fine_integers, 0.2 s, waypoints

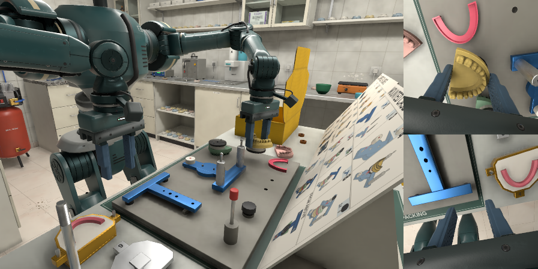R 335 -217 98, 0 0 -100, 0 -100 0, 45. L 499 142 80, 0 0 -100, -38 -93 0, 55. Base. Camera 696 -471 317, -51 79 -33, 84 54 2
33526,-21734,9850,-31403,77,70,4538,49855,14162,7977,30796,-6028,31,5453,0,0,0

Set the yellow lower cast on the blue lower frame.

33523,-21715,9845,-31403,77,65,4538,49858,14162,8077,28648,-12800,18,4518,-24,8,0
